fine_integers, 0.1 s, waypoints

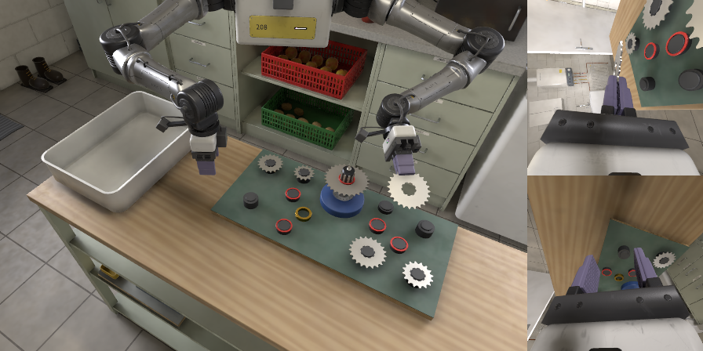R 602 -151 191, 0 0 -100, -100 -6 0, 55. L 577 328 170, 94 11 -33, -33 -2 -94, 2. Base. Camera 1236 33 813, -69 -6 -72, -8 100 0
60206,-15131,19147,22860,-21531,40,5500,57712,32759,17006,-15054,13603,-9436,165,0,0,0

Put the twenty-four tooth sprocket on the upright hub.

60218,-15079,19159,22747,-21643,-60,5500,54269,25775,17077,-14164,12123,-9907,0,14,37,5
